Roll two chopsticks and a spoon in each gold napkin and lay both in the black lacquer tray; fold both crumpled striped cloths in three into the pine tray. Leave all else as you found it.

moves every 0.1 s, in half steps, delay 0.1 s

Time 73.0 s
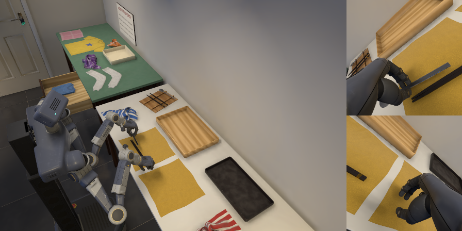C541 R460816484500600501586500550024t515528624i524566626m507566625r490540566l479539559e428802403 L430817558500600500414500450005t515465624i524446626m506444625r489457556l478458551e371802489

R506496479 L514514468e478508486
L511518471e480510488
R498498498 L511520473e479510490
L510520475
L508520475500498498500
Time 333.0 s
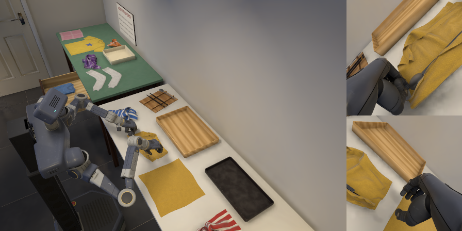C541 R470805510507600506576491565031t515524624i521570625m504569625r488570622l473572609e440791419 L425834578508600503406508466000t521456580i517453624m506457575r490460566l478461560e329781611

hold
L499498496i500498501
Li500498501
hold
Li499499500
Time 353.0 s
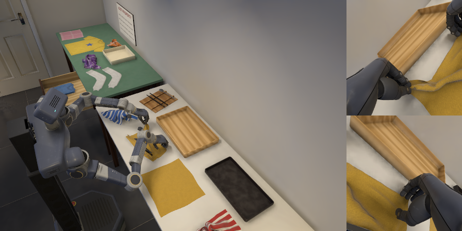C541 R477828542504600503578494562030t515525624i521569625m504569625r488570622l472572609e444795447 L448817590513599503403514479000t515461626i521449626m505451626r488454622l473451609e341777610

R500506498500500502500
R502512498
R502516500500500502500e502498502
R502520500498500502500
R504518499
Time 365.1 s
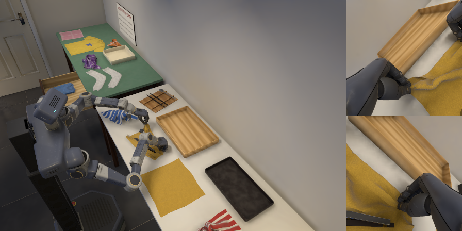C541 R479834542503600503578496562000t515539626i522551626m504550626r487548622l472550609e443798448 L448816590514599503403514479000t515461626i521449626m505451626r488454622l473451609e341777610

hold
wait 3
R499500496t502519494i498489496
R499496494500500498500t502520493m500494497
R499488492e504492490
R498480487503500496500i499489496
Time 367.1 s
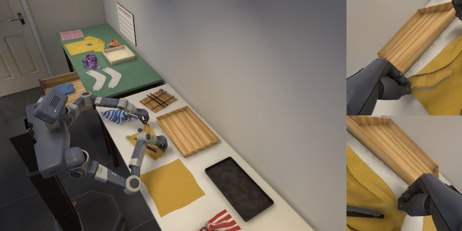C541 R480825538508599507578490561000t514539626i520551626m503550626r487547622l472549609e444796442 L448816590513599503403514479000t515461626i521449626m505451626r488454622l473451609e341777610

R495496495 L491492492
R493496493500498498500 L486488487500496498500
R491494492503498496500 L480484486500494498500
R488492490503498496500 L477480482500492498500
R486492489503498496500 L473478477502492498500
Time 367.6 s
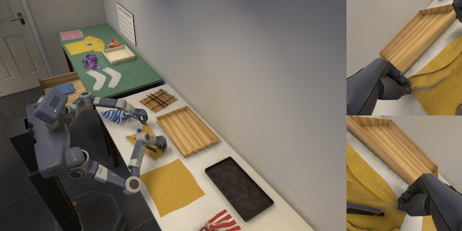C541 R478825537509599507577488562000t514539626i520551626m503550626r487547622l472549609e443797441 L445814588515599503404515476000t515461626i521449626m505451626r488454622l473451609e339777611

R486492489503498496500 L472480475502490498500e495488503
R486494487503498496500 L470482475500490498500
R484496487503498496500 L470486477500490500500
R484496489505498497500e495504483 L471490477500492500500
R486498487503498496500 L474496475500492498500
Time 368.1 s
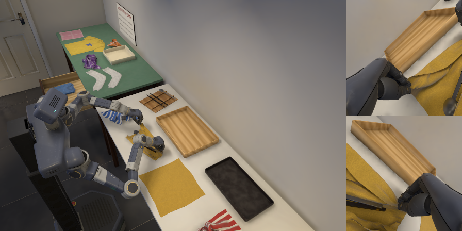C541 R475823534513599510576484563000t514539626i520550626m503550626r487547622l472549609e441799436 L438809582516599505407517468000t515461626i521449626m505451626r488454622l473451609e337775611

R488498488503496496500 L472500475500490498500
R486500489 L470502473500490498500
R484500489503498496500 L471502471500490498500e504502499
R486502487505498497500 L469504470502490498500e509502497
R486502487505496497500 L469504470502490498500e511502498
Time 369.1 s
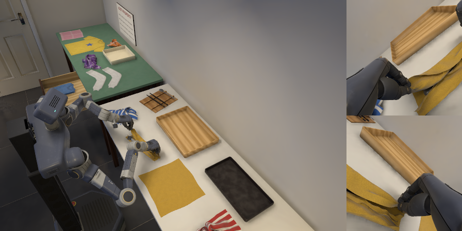C541 R468823529518597517571475566000t514539626i520550626m503550626r487547622l472549609e435804427 L423811568518598510415521452000t515461626i521449626m505452626r488454622l473451609e340778610

R488504490503498496500 L475512478500494500500
R488506490505498497500 L475516478e511508494
R488506490505498497500 L475520478500496500500e511504496
R488508490503498496500 L475524480500494500500e511512494
R490508490503498496500 L475524480500494500500
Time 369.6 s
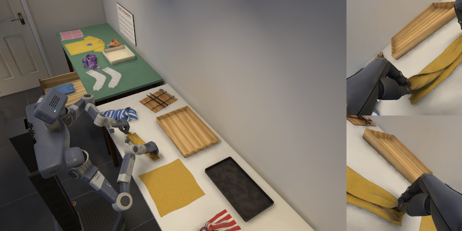C541 R465825526521596521569471566000t514539626i520550626m503550626r487547622l472549609e431808423 L417815562518598511417521448000t515461626i521449626m505452626r488454622l473451609e343781609

R489508492503498496500 L479524480500496502500
R489508492503498496500 L481524482500496502500
R491508492 L482522485
R491506494502498498500 L484518487500498500500
R492504497 L489514492
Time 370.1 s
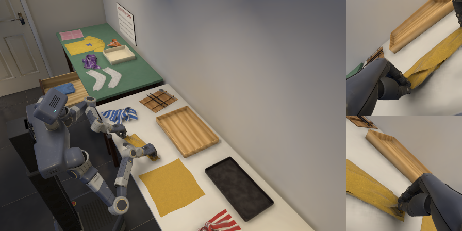C541 R463828524523594523567467567000t514539626i520550626m503550626r487547622l472549609e426811419 L411822558517598512419520445000t515461626i521449626m505452626r488454622l473451609e345785607

R496502497502500498500 L493510495500498500500
hold
R498500498 L498500498
hold
hold
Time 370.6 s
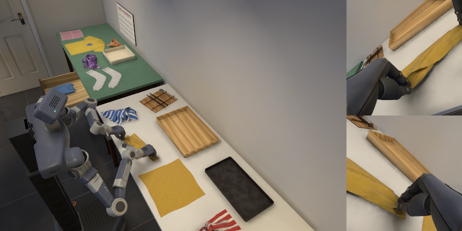C541 R462828524524594524566466567000t514539626i520550626m503550626r487547622l472549609e424812418 L410824556517598512420521444000t515461626i521449626m505452626r488454622l473451609e346787606

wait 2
R496500497498500502500 L496500499
R492500497497502504500 L496502499
R489500494495502503500 L494506497
R487502492493504505500 L495508495500500502500
R485504491493504507500e511490504 L493510495
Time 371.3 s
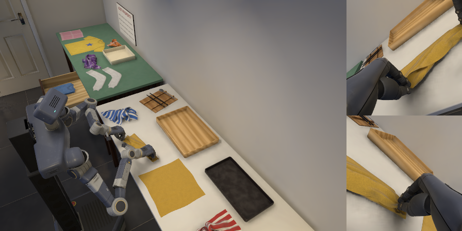C541 R461829522522595521568469567000t514539626i520550626m503550626r487547622l472549609e425812419 L409825556517598512420520443000t515461626i521449626m505452626r488454622l473451609e346788606

R483506491492504509500 L493510495498500502500
R485506491492504509500 L493512495498500502500
R489504492492504509500 L491514494497500504500
R491504494492504509500 L491514494e498502500
R493506495493504507500 L491514494498500502500e498500502
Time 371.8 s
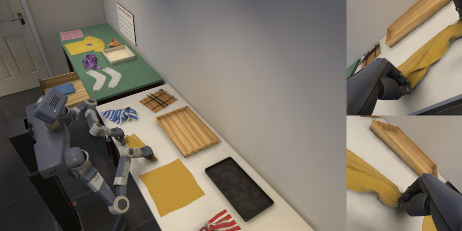C541 R457831520515598514573480566000t514539626i520550626m503550626r487547622l472549609e427810420 L407828555514599510420517443000t515461626i521449626m505452626r488454622l473451609e345789605

R493508495493502507500 L493512495498500502500
R492510497493502507500 L493512495
R494508497493502507500 L493510495499500504500
R496508497495502507500 L492508497
R496506497497502506500 L494506497
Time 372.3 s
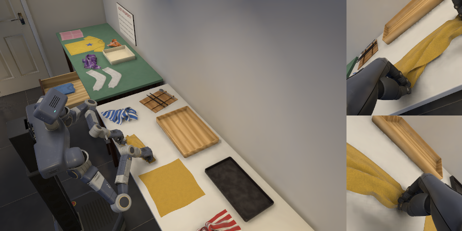C541 R456833519509599507575489565000t514539626i520550626m503550626r487547622l472549609e430809423 L406832554512599509419515443000t515461626i521449626m505451626r488454622l473451609e345790605

R496504497 L496504497498500500500
hold
R498500500498500500500
hold
hold
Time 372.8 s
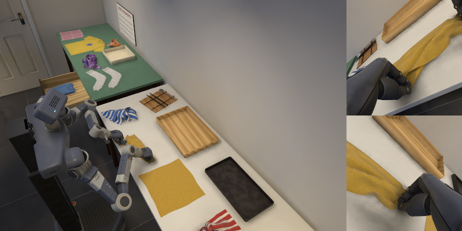C541 R455834519507600505576491564000t514539626i520550626m503550626r487547622l472549609e430809423 L405833553512599508419514443000t515461626i521449626m505451626r488454622l473451609e344791605

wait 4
R498502500
hold
R498502498
R498504498
hold
hold
Rt501502499
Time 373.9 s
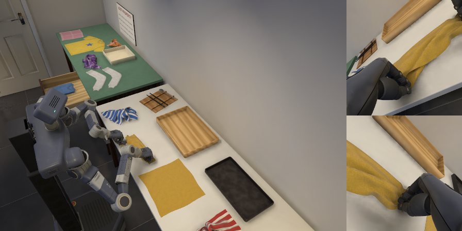C541 R455834519507600506576491564000t514539626i520550626m503550626r487547622l472549609e430809423 L405833553512599508419514443000t515461626i521449626m505451626r488454622l473451609e344791605

Rt501498500
Rt501498500
Rt502498499
Rt503497500
Rt504497499
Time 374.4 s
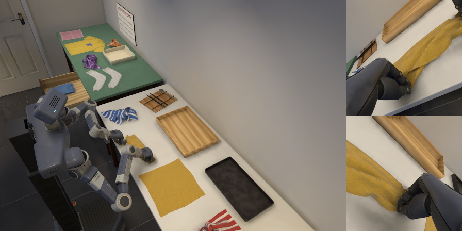C541 R455834519507600505576491564000t513533626i520543623m504546624r487547622l472549609e430809424 L405833553512599508419514443000t515461626i521449626m505451626r488454622l473451609e344791605

Rt504497499
hold
R498502500t502495500
Rt499491500
Rt497490500
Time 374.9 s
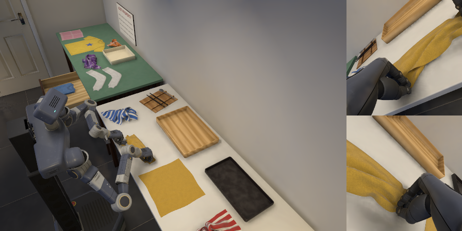C541 R455834519507600505576491564000t515528625i520541622m504545623r487547622l472549609e430809424 L405833553512599508419514443000t515461626i521449626m505451626r488454622l473451609e344791605

Rt497489500
Rt497490500
hold
hold
hold
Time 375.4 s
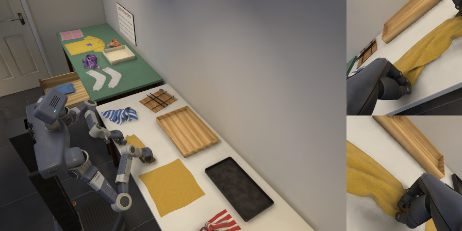C541 R455834519507600505576491564010t512517624i520540622m504544623r487547622l472549609e430809424 L405833553512599508419514443000t515461626i521449626m505451626r488454622l473451609e344791605

R498500498505500495500
R496500497508500491500
R495500495510500488500t500498500
R493498493513500486500t501499500
R489498492513500486500t503499501
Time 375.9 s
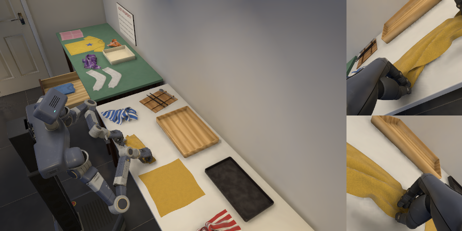C541 R455833519513598511575483564011t512517624i520540622m504544623r487547622l472549609e427811421 L405833553512599508419514443000t515461626i521449626m505451626r488454622l473451609e344791605

R485498491513500486500t503500501e462518473
R482500489510500488500t503500501e464514476
R480500488508500491500t502497500e467512478
R479500490505500493500t501493500e472510483
R479500490505500495500t500491500
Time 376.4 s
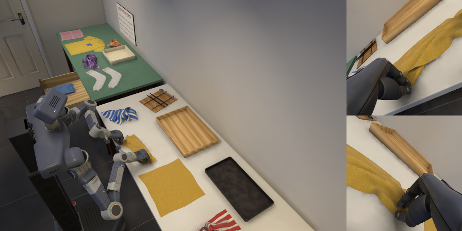C541 R451833516523595520573469562007t514520625i520540622m504544623r487547622l472549609e418816415 L405833553512599508419514443000t515461626i521449626m505451626r488454622l473451609e344791605

R480500488t499493500
R482502489t499494500
R485502491t500495500
R487502492t501497500
R489502494t502498500
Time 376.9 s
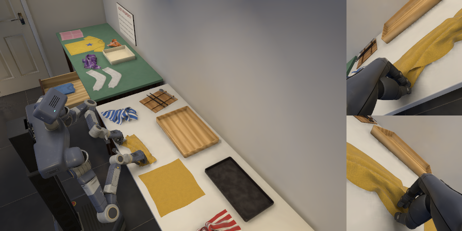C541 R447832514525594521572467561011t514516624i520540622m504544623r487547622l472549609e413817412 L405833553512599508419514443000t515461626i521449626m505451626r488454622l473451609e344791605

R492502497t502500501
Rt499500500
Rt498499500
Rt497497500
Rt498498500
R498502498
R497502495t500499500
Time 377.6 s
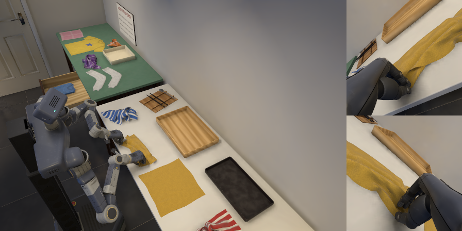C541 R446832513525595521572467561010t513518624i520540622m504544623r487547622l472549609e412817411 L405833553512599508419514443000t515461626i521449626m505451626r488454622l473451609e344790605

R495502495t501499501
R491502492500500502500t502500501
R487502492497500504500t503499501
R486502489t502495500
R484502489497500504500t499494500
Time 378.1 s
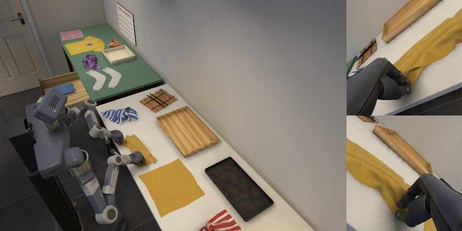C541 R444833512523595520573469562006t515521625i520540622m504544623r487547622l472549609e412817410 L405833553512599508419514443000t515461626i521449626m505451626r488454622l473451609e344790605

R482502489495500503500t497494500
R482502489495500503500t497496500
R482502487497500504500
R484502487497502504500t500496500
R484502489497500504500t501496500
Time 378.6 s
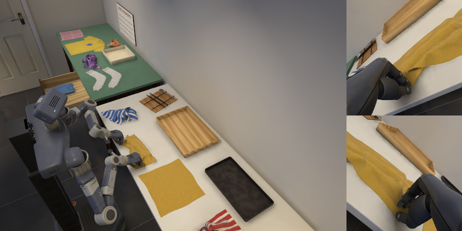C541 R440833509520596517574473562008t512519624i520540622m504544623r487547622l472549609e411816409 L405833553512599508419514443000t515461626i521449626m505451626r488454622l473451609e344790605

R485502491497500504500t503496501
R488502490t503498501
R489502492t501499501
Rt500497500
Rt498496500
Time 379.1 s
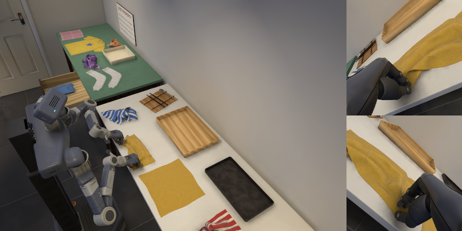C541 R436833507518597516574476562008t514520624i520540622m504544623r487547622l472549609e410816407 L405833553512599508419514443000t515461626i521449626m505451626r488454622l473451609e344790605

Rt497495500
Rt498496500
hold
Rt500496500
Rt501497500
Rt502497501
R498498500t502513501i501515504m500516502r499520502l500511501
R498494500t502505500i501532504m500527502r500522500l500525501 L498498500
R500486500t502497500i501536503m500528502r499527499l500527501 L498496502
R502476500498500500500t501490499i501526499r501515499l500517500 L496494501500502500500
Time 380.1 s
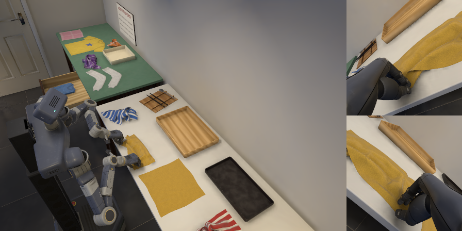C541 R436833507518597516574476562016t515525625i520553626m504559625r487562623l471561610e410816408 L405833553512599508419514443000t515461626i521449626m505451626r488454622l473451609e344790605

R502472500t500491500m500511500r501511499l501510499 L496492501
R502474500500500502500 L495494503500502500500
R506480501500500502500l501504499 L495496503
R510488504498500502500 L495498505500502500500
R515492507497502504500 L495500507500504500500
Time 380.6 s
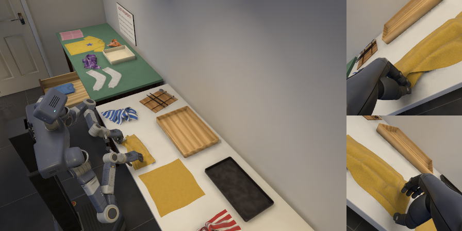C541 R438827507517597515575478563050t515514624i521579625m504579625r488580621l472581609e414816411 L405831554512599508418514444000t515461626i521449626m505451626r488454622l473451609e343789606

R521494510497504504500 L492500509
R529494511495504505500 L490502510500504500500
R534494512495506505500e540484529 L490502512
R538494515495506505500 L490502512500504500500
R540496515495506507500 L490502512
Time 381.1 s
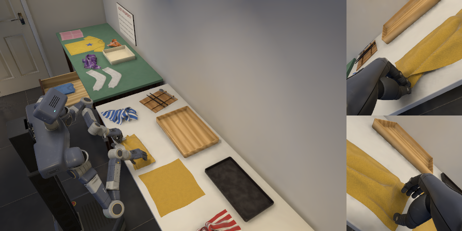C541 R444825510513599510578483561050t515514624i521579625m504580625r488580621l472582609e421815418 L403832557512599507417514447000t515461626i521449626m505451626r488454622l473451609e337788608

R540496515495506507500 L489502514500502500500
R538494515495508505500 L489502514500504500500
R536494514495506505500 L490502512e474482508
R530496513497506506500 L490502510500502500500
R525498508497504504500 L492500509
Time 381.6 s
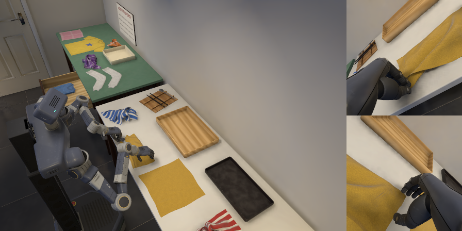C541 R455824514507600505582492557050t515514624i521579625m504580625r488580621l472582609e430810425 L401833561512599507415514449000t515461626i521449626m505451626r488454622l473451609e329784610

R517498505498504502500 L495500505
R510498504500502502500 L496500501502502500500
hold
hold
hold
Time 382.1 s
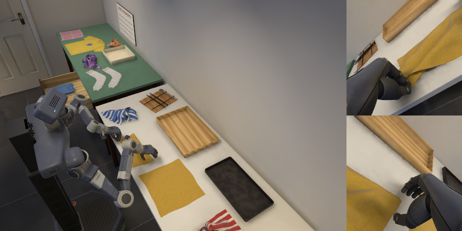C541 R459824515504600503584495555050t515514624i521579625m504580625r488580621l472582609e433808428 L400833562512599507414514450000t515461626i521449626m505451626r488454622l473451609e326783611

hold
Lm500506497
Lt501489496i500500499m499497499r499492502l497493502
L498498500t500513501i500478503m499476502r499478503l495479503
Lt500534499i500463500m500458501r499460501l499463500
Lt500538499i500463499m500467500r500464498l502465497
Lm501484498r501478497l504481497
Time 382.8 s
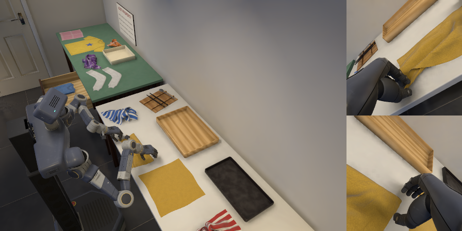C541 R459824515504600503584495555050t515514624i521579625m504580625r488580621l472582609e433808428 L400833562512599507414514450027t515473627i521431629m503429628r486431625l468429613e326783611

Li500490498m500492498r501490498l503491497
Lr501496499
Lm500496499
hold
L498496498l500499500
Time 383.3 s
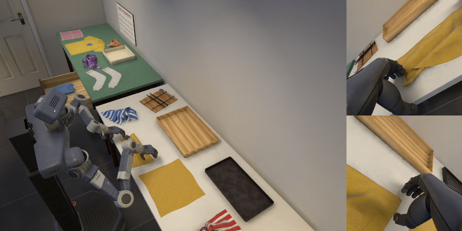C541 R459824515504600503584495555050t515514624i521579625m504580625r488580621l472582609e433808428 L400833562512599507414514451076t515499624i521408626m504408626r488407622l473407608e326783611

L498494498
L498494500
L498492500
L498488500
L500482500
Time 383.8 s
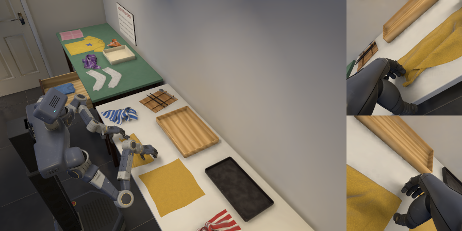C541 R459824515504600503584495555050t515514624i521579625m504580625r488580621l472582609e433808428 L400831562512599507414514451076t515499624i521408626m504408625r488407622l473407608e326782611

L500480500498500500500
L500480498498500502500
L500484500
L504490501500500502500
L507494505
